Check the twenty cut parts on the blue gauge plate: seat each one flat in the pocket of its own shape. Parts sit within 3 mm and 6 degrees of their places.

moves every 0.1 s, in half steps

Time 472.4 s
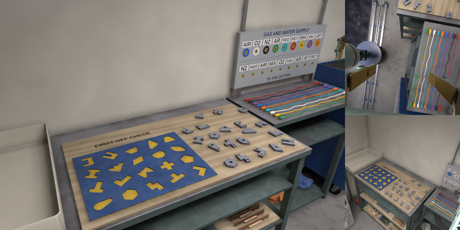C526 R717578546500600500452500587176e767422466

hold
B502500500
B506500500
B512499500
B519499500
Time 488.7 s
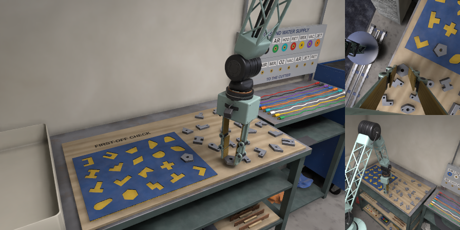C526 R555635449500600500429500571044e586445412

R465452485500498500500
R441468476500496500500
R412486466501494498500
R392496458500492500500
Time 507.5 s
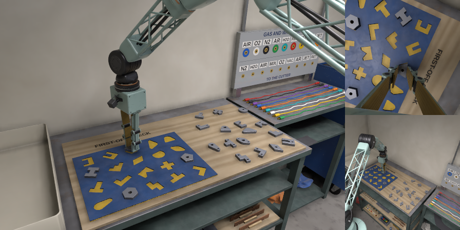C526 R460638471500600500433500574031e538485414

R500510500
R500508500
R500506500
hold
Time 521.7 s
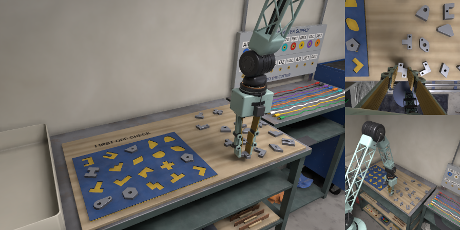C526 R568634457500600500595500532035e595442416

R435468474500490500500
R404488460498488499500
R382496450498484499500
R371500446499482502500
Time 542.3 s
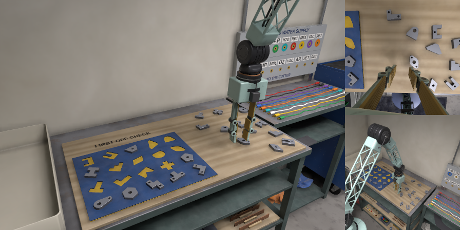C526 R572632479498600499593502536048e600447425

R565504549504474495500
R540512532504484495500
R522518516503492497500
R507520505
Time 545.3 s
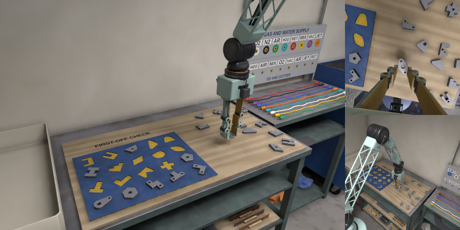C526 R557631481502600500584499554037e594449424

R368500481499484502500
R368500481500484504500
R369500479500484506500
R369500479500484506500
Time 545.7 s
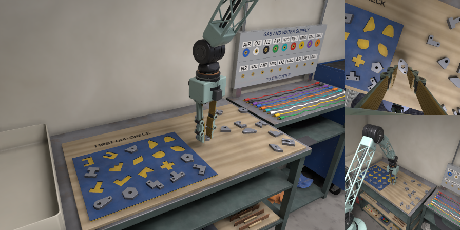C526 R534631477502600500578498562037e578454420

R375500482500484504500
R393508484500486504500
R417518489500488504500
R449526494
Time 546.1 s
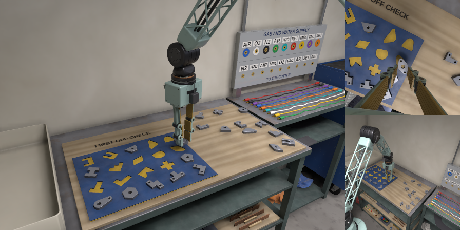C526 R510633472502600500571498570037e565460416

R474532497
R494524500
R500516500
hold
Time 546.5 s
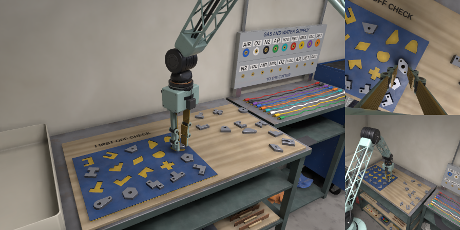C526 R509637472500600500571500570037e563463418

hold
hold
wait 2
R502504501500498500500
R500506500
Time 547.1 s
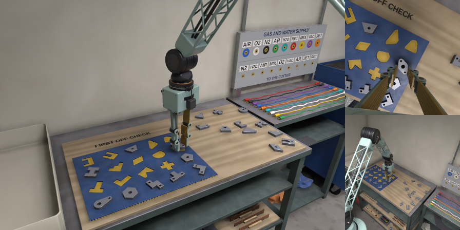C526 R509638472500600500571500571037e563463418

R500510500
R500508500
R500508500
R500506500
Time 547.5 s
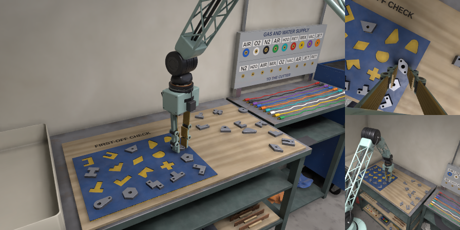C526 R509640472500600500570500571037e562464419

hold
hold
R500500500500500500510
R500500500500500500508
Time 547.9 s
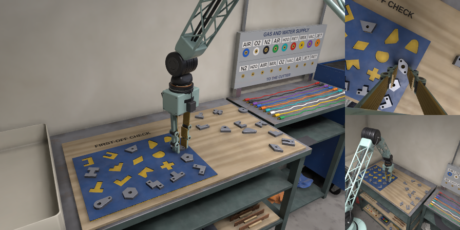C526 R509640472500600500570500571037e562465419

hold
hold
hold
R501492498
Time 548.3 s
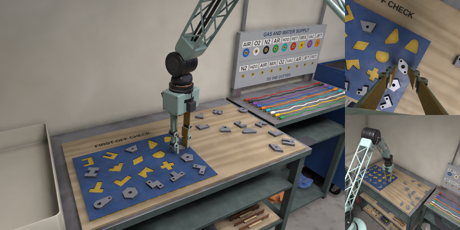C526 R509640472500600500570500571045e562465419

R502482501
R503468503
R508462514500502500521
R521470531500506500500
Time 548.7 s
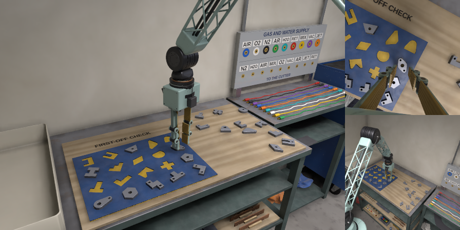C526 R509634473500600500571500571045e564461417

R536486554500508500500
R550498578500512500500
R561500595500516500500
R568502604500518500500
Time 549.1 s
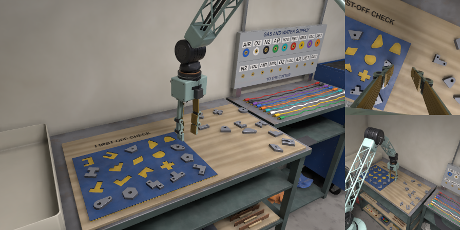C526 R518632487500600500576500565066e571463425

R569502607500518500500
R569500607500518500500
R566500603503516499500
R557502587503514499500
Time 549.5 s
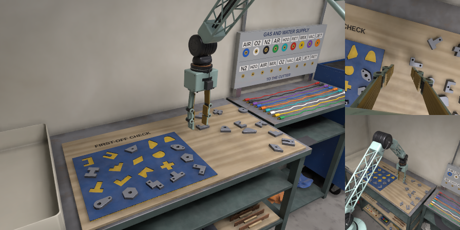C526 R532633510499600498584501555066e580469438

R543502567504512500500
R527508542
R514516520503504497500
R504516508
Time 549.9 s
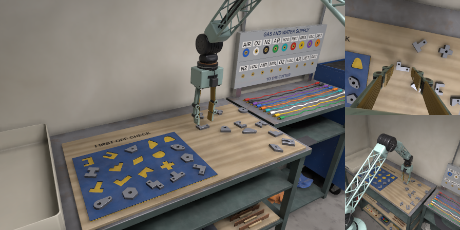C526 R538634520499600499587501549066e584473444

R501514503503500499500
hold
hold
R498500499
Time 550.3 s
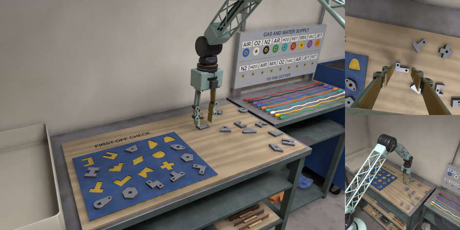C526 R538636520500600500587500549066e583473444

hold
R500502500
R500508500
R500516500
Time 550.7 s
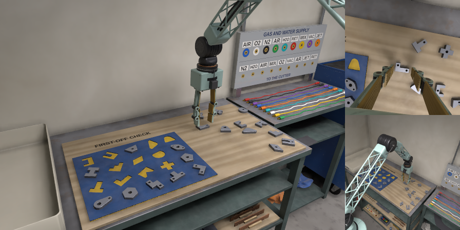C526 R538636520500600500587500549066e583474444

R498522499
R500522500
R500514500
R500506500502500501481
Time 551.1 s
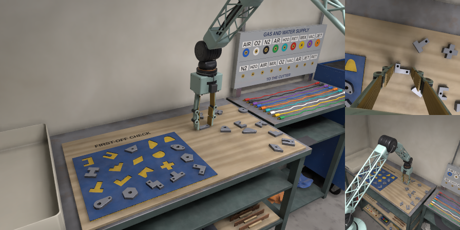C526 R538641520500600499587500549066e582476446

hold
hold
hold
R500500500
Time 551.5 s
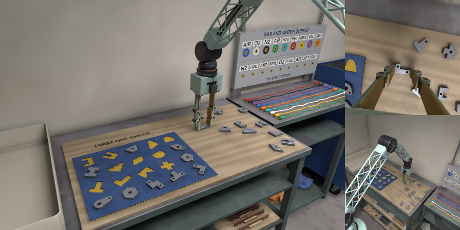C526 R538641520500600500587500549055e582476446

hold
hold
R500492500
R500482500
R497462497
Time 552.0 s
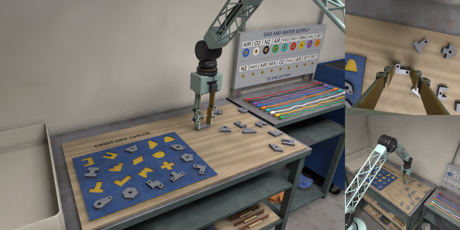C526 R538639520500600500587500549055e582475445

R489450490500498500500
R471452468498496499500
R452466446498492499500
R428484422499488497500
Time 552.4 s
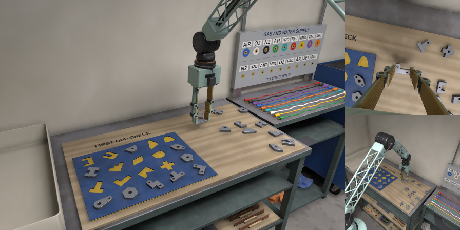C526 R533630514499600500585501552055e581469439

R413494406501486498500
R404500396498484499500
R403500394497484501500
R403500394497484501500
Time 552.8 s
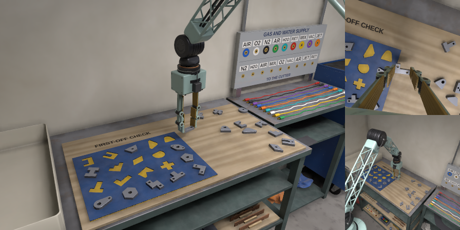C526 R515630493501600501579499561055e570465426

R403498394497484501500
R403498394497484501500
R401500393497484503500
R401500393497484503500
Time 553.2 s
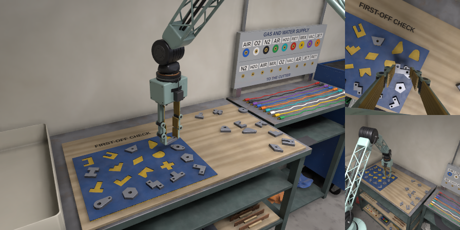C526 R496630470501600501572498569055e558463413

R401500393497484503500
R401498393497484503500
R401500393497484503500
R404500396497484501500
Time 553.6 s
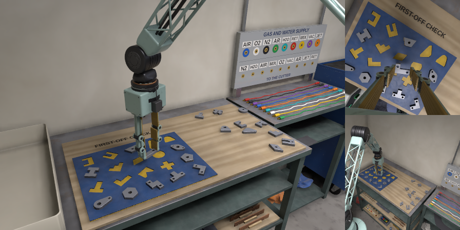C526 R476630448501600501564499577055e547464400

R409502400497484501500
R421510413497486503500
R438520432497490503500
R461532460497494503500
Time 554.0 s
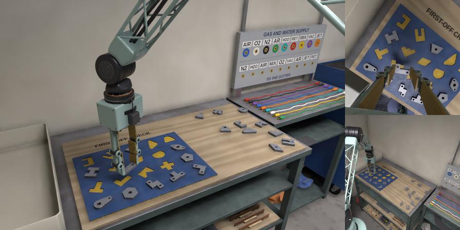C526 R460632429502600501556498583055e537468389

R481534482
R493526495499498504500
R500516500
R502504501
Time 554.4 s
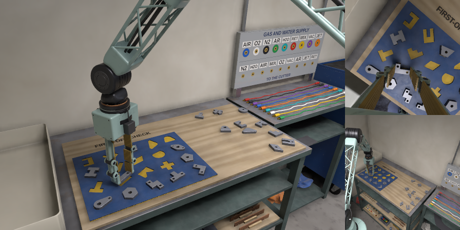C526 R458637426500600500554500584055e534471389

hold
hold
hold
R500504500
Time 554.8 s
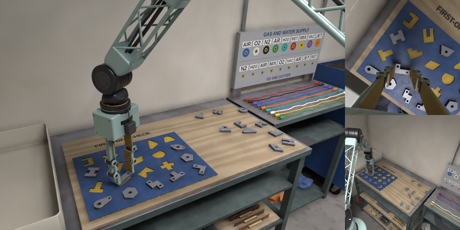C526 R458638426500600500554500584055e534471389

R498506499
R498508499
R500508500
R500508500
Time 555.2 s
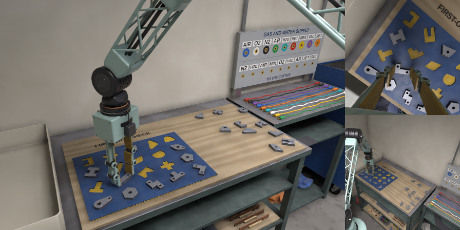C526 R458639426500600500554500584055e533472389

R500506500
R500504500
hold
hold
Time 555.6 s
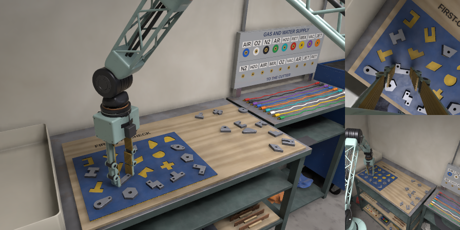C526 R458640426500600500554500584055e533472389

R500502500500500500510
R500502500500500500508
hold
hold
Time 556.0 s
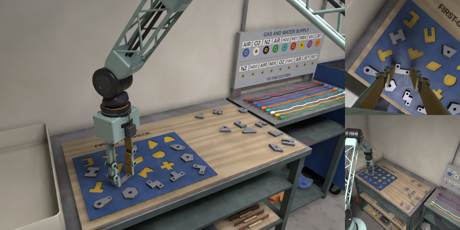C526 R458640426500600500554500584055e533472389

hold
hold
R500494500
R500486500
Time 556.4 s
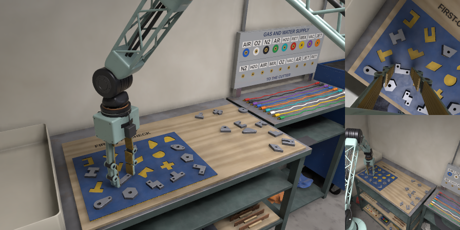C526 R458640426500600500554500584063e533472389

R504474501
R507460505
R522458516500498500492
R543472535501494498500
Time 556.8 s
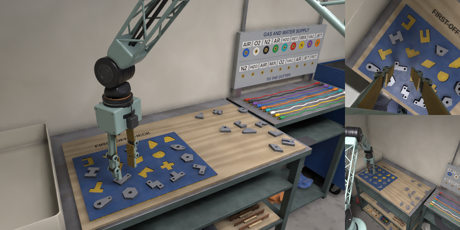C526 R461632428499600500553500585060e537468389

R569488555499490497500
R593496572498486499500
R607498584500484500500
R612500588500484500500
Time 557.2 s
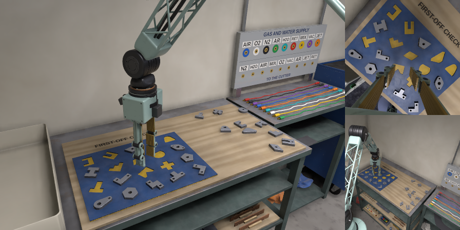C526 R479631444499600500545501590055e547463397

R612500588501484498500
R614500589501484496500
R614500589501482496500
R614500591501482496500
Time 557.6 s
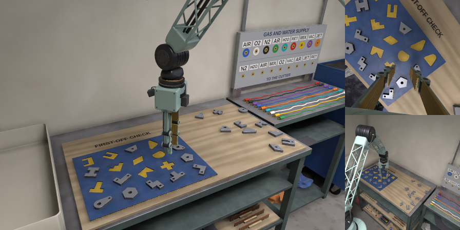C526 R502631463499600499533501594055e560459409

R614500591501484496500
R614500589501484496500
R614500589501484496500
R614500591503484497500
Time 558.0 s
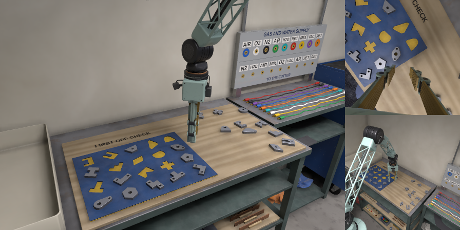C526 R524631482499600499522501598055e573458421

R614500591503484497500
R614500589503484497500
R612502588501484496500
R611502588501484496500
